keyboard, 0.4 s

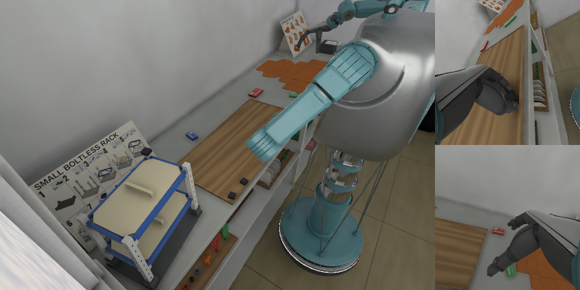R 437 481 1289, -32 92 -23, -61 -2 79, 96, tips 15 -12 123, 21 106 124, 4 106 125. L 232 810 938, 0 100 0, -3 0 -100, 28, tips 15 -26 124, 21 -69 125, 5 -69 125. Base. Camera 835, -4 65 76, 100 6 0

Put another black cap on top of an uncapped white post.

L> x2 thumb 0 -8 0 index 0 5 0 middle 0 5 0
